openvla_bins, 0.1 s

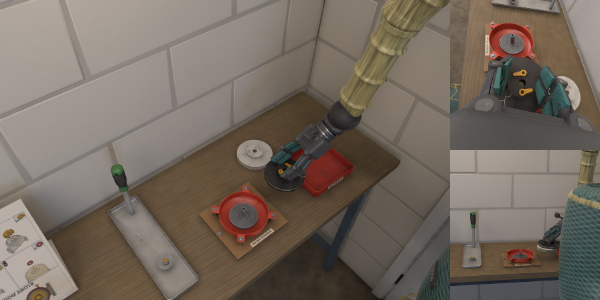R 178 49 1161, -68 64 37, -33 -71 63, 55. Base. Camera 1042, 0 -65 -76

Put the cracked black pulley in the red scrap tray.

143 121 136 129 127 127 103 128 128 128
